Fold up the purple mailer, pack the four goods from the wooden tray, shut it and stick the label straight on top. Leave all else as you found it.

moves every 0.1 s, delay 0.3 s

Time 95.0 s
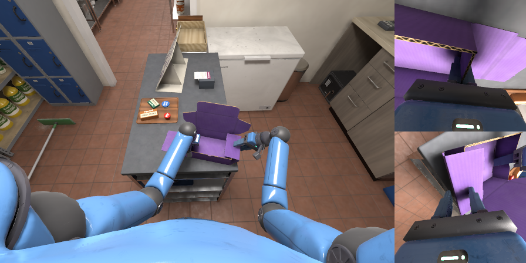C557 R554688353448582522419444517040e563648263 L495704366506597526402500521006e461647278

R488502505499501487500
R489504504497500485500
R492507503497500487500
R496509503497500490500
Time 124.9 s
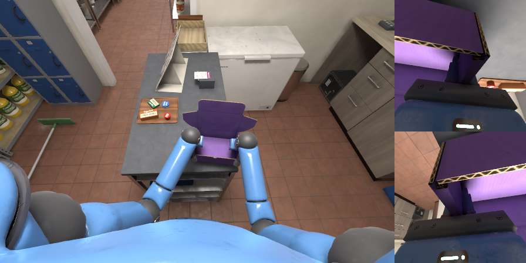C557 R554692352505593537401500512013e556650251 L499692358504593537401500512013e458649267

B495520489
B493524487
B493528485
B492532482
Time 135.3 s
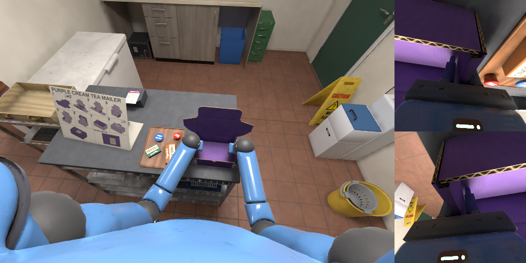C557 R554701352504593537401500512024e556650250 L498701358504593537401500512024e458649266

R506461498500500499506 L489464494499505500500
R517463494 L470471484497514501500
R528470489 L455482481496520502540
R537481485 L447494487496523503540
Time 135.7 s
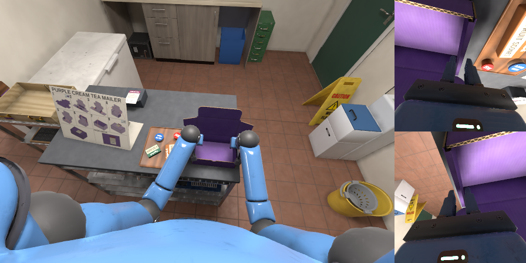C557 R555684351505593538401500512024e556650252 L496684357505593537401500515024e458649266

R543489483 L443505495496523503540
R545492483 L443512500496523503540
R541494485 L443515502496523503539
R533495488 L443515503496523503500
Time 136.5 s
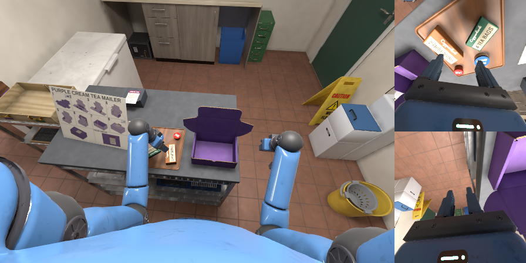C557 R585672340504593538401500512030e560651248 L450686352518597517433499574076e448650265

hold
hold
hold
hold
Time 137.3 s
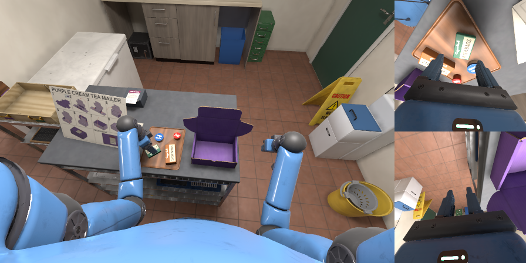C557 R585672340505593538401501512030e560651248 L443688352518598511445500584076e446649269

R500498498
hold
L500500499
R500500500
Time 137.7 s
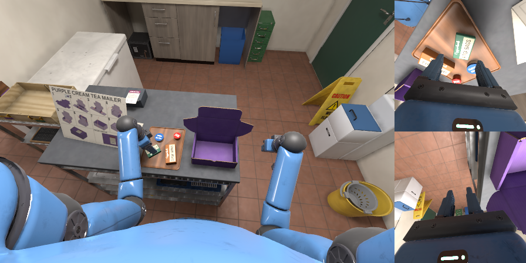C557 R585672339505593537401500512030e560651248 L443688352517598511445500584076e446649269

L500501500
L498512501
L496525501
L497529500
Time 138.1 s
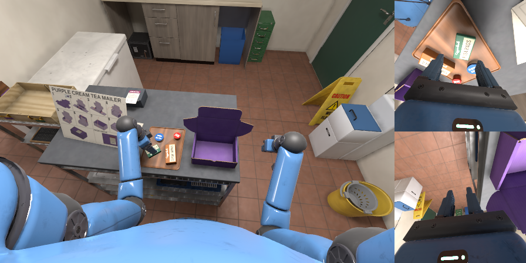C557 R585672339505593537401500512030e560651248 L443688352518598511445500584076e446649269

L498527500
L499521500
L500514499
L501508499
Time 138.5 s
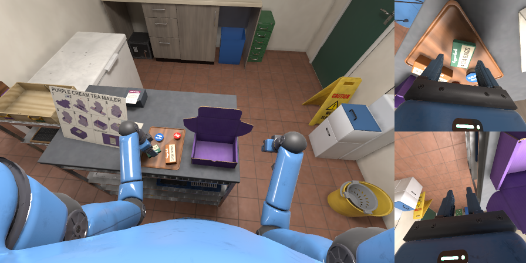C557 R585672339505593537401500512030e560651248 L441700353518598511445500584076e446649268

L500504500
L500501500
hold
L500500500500500500468
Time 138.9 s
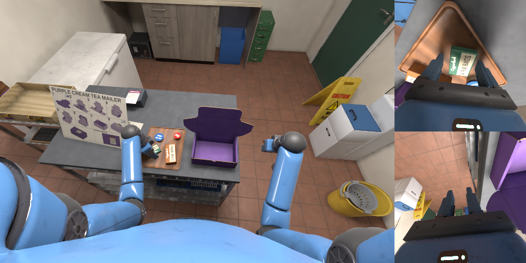C557 R585672339505593538401500512030e560651248 L441704352518598511445500584076e446649268

L500500500
hold
hold
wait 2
L500499500
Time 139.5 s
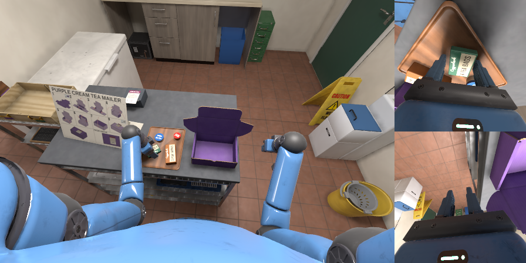C557 R585672339505593537401500512030e560651248 L441705353517598511445500584052e446649268

L500493500
L500484500500500500490
L500474499
L500467499
L500477500
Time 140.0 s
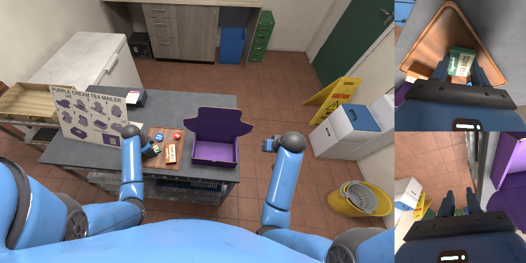C557 R585672339505593537401500512030e560651248 L441702353517598511445500584050e446649268

L500492500
hold
hold
hold
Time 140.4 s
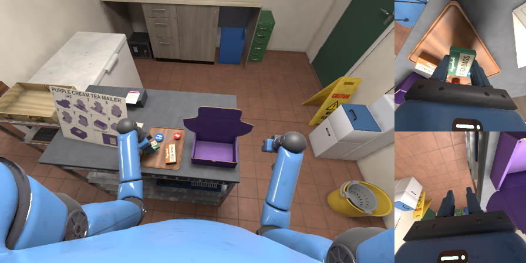C557 R585672339505593538401500512030e560651248 L441692352517598511445500584050e446649269

hold
L516494499501492500500
L534488497502483499500
L546485495501480499500
L551483495501481499500
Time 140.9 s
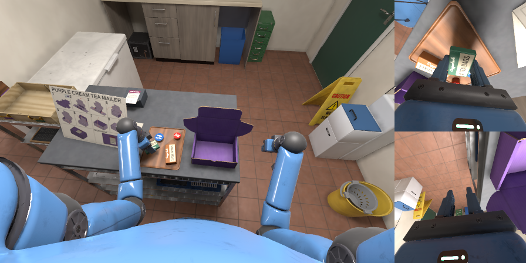C557 R585672339505593537401501512030e560651248 L444691352517598513441500581050e447649268

L553482495501481499500
L553483495501480498500
L554487495501480498500
L555491494501480499500
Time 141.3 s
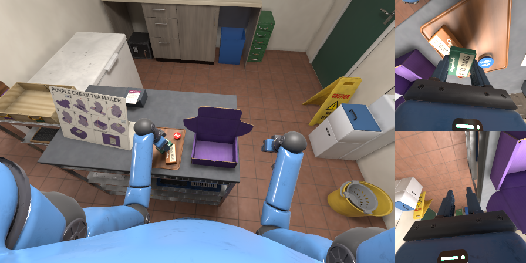C557 R585672339505593538401501512030e560651248 L465684350513597520420498560050e451650263

L555496494501481499500
L555499495501481498500
L556500494501482498500
L556500494501485499500
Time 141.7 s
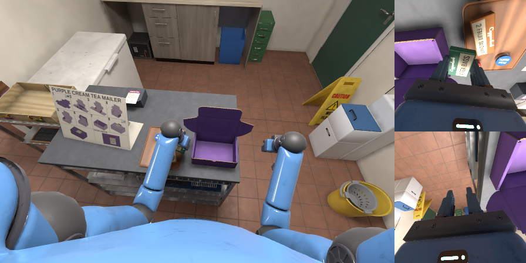C557 R585672339505593537401501512030e560651248 L490680348507597525406499533050e456650264

L556501494501492499500
L554503494500498499500
L542512495
L527523497
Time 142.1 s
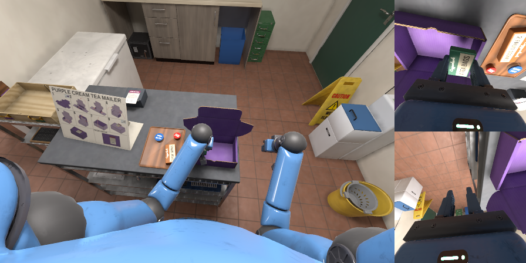C557 R585672339505593537401501512030e560651248 L514680345503596527401499512050e465648270

L513532499497500500500
L503536500495500500500
L498534501496500499500
L498530501497500500500
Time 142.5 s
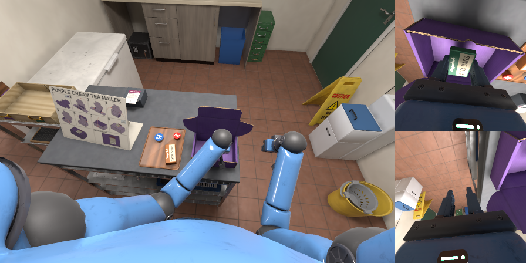C557 R585672339505593538401500512030e560651248 L528689344502597525401499512050e471646273

L499522500
L500514499
L500508499
L500504500500500499512
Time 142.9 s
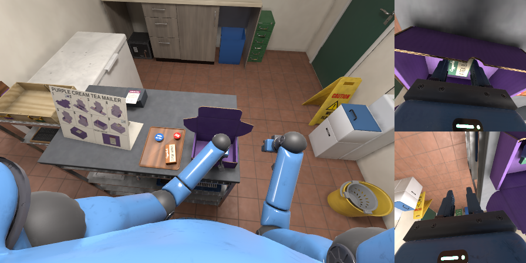C557 R585672339505593537401501512030e560651248 L528702344502598521401500512050e472645274

L499502500
L499501500500500500500
hold
hold
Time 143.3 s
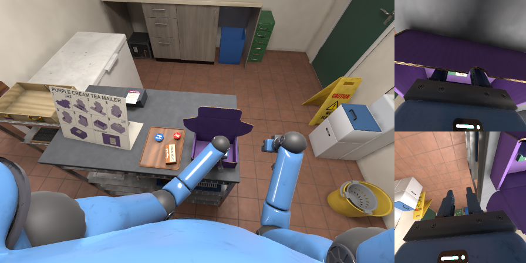C557 R585672339505593538401500512030e560651248 L528705344503598521401501512052e472645274

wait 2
L500493499
L500484499
L500473499497500501500
L499463499495500501500
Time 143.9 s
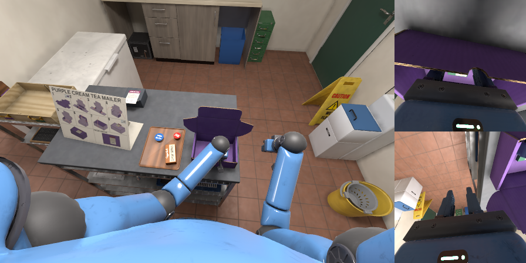C557 R585672339505593538401500512030e560651248 L528705344503598521401500512062e472645273

L496454500
L489452502498500500500
L472465504
L455482507500501500504
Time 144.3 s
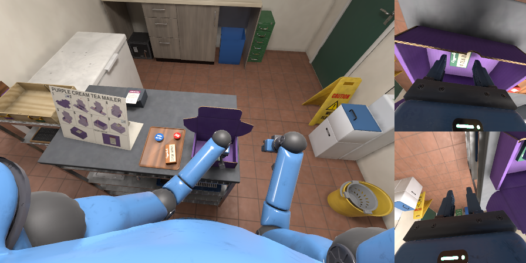C557 R585672339505593538401500512030e560651248 L528691343502599517401500512062e473644275

L446493509502509500500
L445497510503517499500
L446499510503521498500
L448500512504522498500
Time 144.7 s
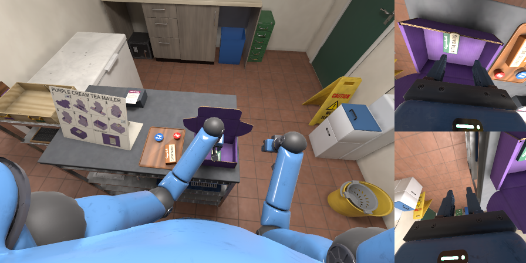C557 R585672339505593538401500512030e560651248 L513678346503599516401501514062e465647274

L455505522504523499500
L463509533504523499500
L470513541504523498500
L475515545504523498500
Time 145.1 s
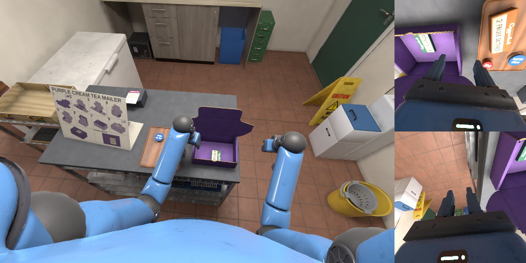C557 R585672339505593538401500512030e560651248 L490678351512597519411502545066e457649271

L480513540504523499500
L485510531504521499500
L493505517503513499500
L499501505
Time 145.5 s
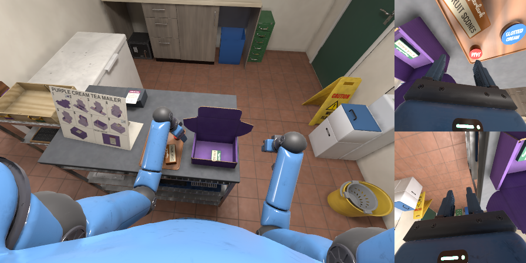C557 R585672339505593538401500512030e560651248 L477684369522596518432502574066e454645283

hold
hold
L500500500500500500500
hold
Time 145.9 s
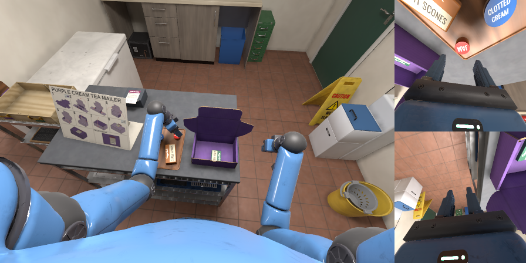C557 R585672339505593537401501512030e560651248 L475686375526595517445500584066e453643287

L499502500
L498514499
L497526498
L498529499
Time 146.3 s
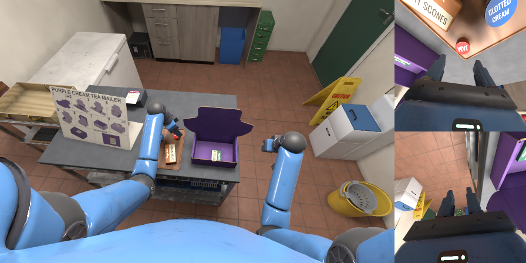C557 R585672339505593537401500512030e560651248 L475686375526595517445500584066e453643287

L499526500500500500500
L500520500
L500513500
L500507500
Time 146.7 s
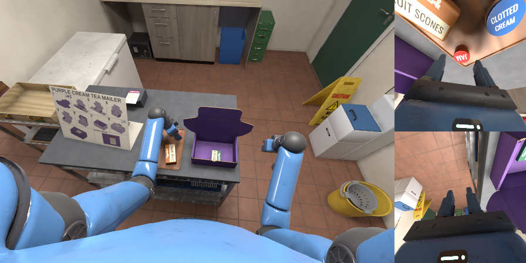C557 R585672339505593538401500512030e560651248 L474697375526595517445500584066e452644286

L500503500
hold
hold
L500500499500500500468
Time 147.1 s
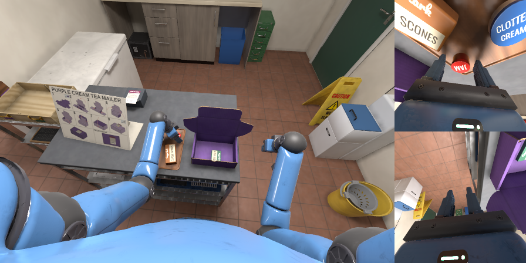C557 R585672339505593537401500512030e560651248 L474703375526595517445500584066e452644285

hold
hold
L500499500
hold
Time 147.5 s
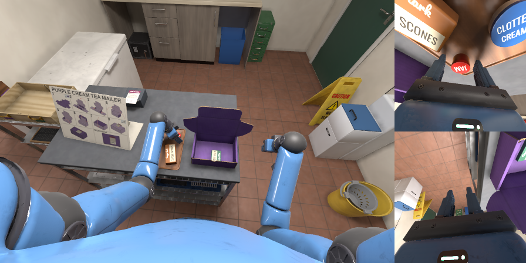C557 R585672339505593537401500512030e560651248 L474703375526595517445500584066e452644285

hold
L500498500
L500492500
L500483500
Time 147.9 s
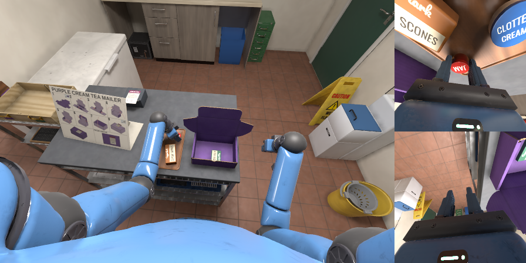C557 R585672339505593537401500512030e560651248 L474703375526595517445500584040e452644285

L500473500500500500490
L500468500
L500478500
hold
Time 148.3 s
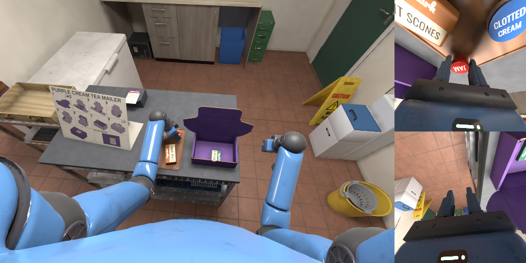C557 R585672339505593537401500512030e560651248 L474696375526595517445500584040e452644285

hold
L500500500
hold
hold
L500482498500491500500
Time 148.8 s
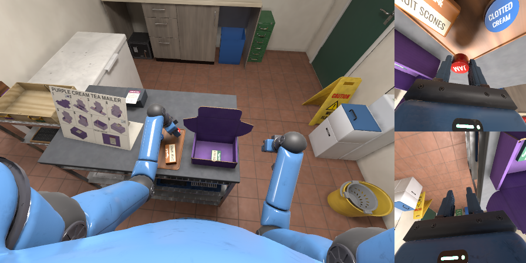C557 R585672339505593537401500512030e560651248 L474690375526595517445500584040e452644286

L502467494501481500500
L507470476502477499500
L514482458501477499500
L525491455501478499500
L537496463501478499500
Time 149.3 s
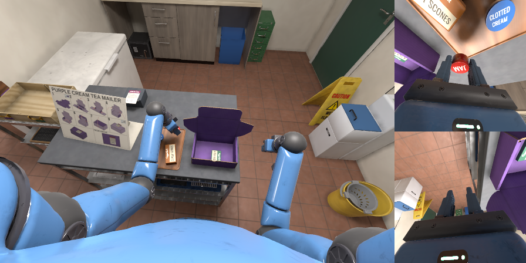C557 R585672339505593537401501512030e560651248 L474681373523595523431499572040e453646279

L548500482501478499500
L555501500501478499500
L558501509501477499500
L559501509501479499500
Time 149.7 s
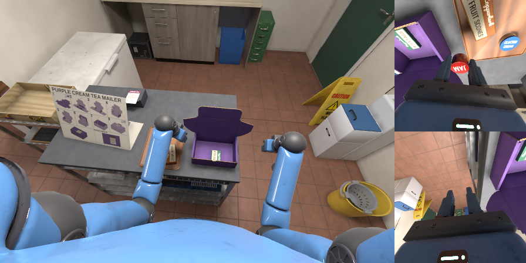C557 R585672340505593538401501512030e560651249 L487678356514594532410499544040e456649267

L559501507501487499500
L556502505
L543511504
L527523503500500499500
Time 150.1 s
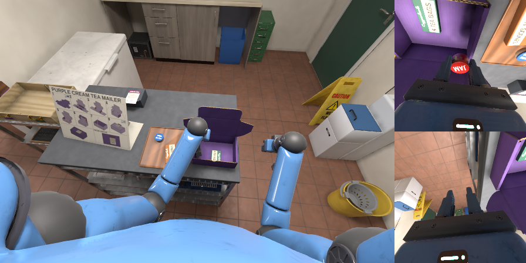C557 R585672339505593537401501512030e560651247 L513678359504593536401499514040e468645275

L512532502497500499500
L503536501495500500500
L498535500496500500500
L498529500497500500500
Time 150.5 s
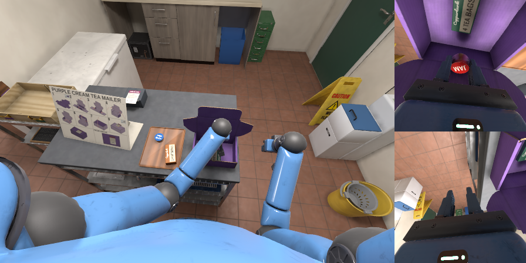C557 R585672339505593538401500512030e560651248 L530686361504593536401499512040e476642281

L499521499
L500514499
L500509499
L500504500500500500512
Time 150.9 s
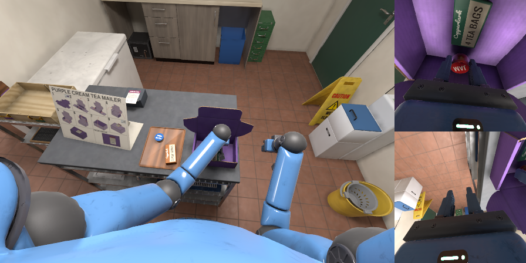C557 R585672339505593537401501512030e560651248 L530700361503595530401500511040e477641282

hold
L499500500
hold
hold
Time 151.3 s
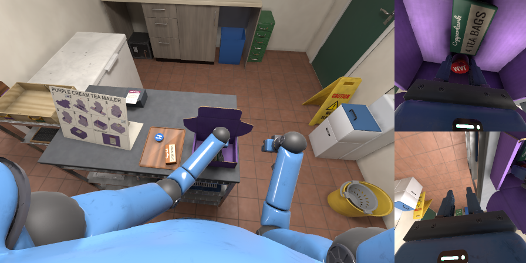C557 R585672339505593538401500512030e560651248 L530703361503595530401500511040e477641282

hold
L500493500
L500485500
L500474499497500500500
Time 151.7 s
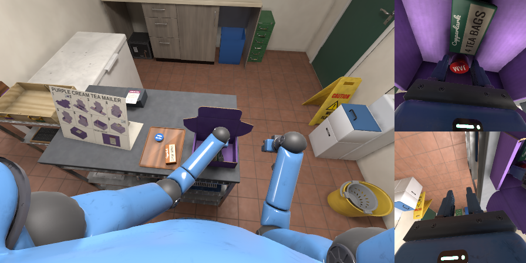C557 R585672339505593537401500512030e560651248 L530703361503595530401500511052e477641282

L498463497495500501500
L490454493
L477452489498500500500
L457468489
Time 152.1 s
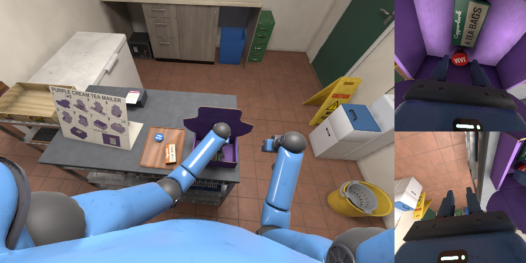C557 R585672339505593538401500512030e560651248 L529692360503596527401500512052e477641283

L439487491500500500524
L431497492499500501500
L431499494
L433503501499500501500
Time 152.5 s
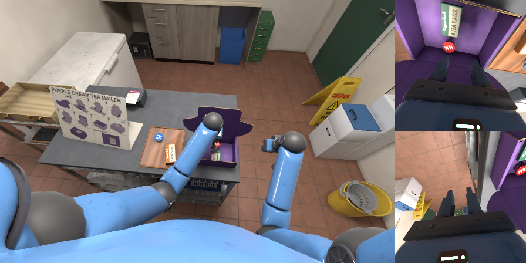C557 R585672339505593538401500512030e560651248 L512678356503596526401500512052e467645277

L434506508498500500500
L437510519
L440513527499500501500
L444514529498500501500
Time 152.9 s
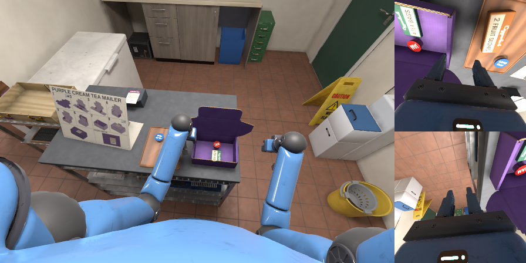C557 R585672339505593538401500512030e560651248 L483679356504597524401501512076e457648271

L448513528
L456511523499499501500
L466508517
L482504509500500501500
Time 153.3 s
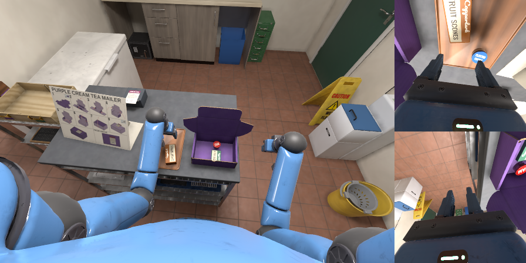C557 R585672339505593538401500512030e560651248 L458685368504598521401501512076e452647278

L495501503
hold
L500499500
hold
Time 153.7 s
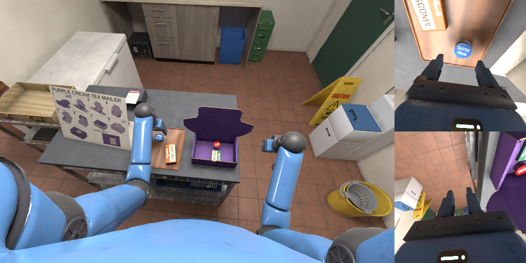C557 R585672339505593538401501512030e560651248 L449687373503598521401500512076e449645283

hold
L498514500
L496528500
L497530499
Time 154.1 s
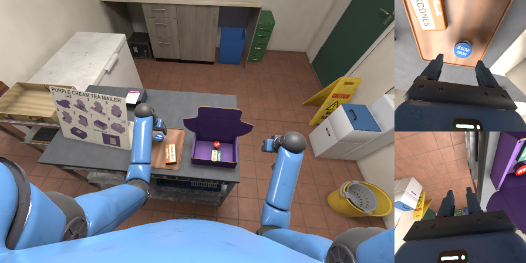C557 R585672339505593537401500512030e560651248 L449687373502598521401500512076e449645283

L499526499
L500520500
L500513500
L500507500
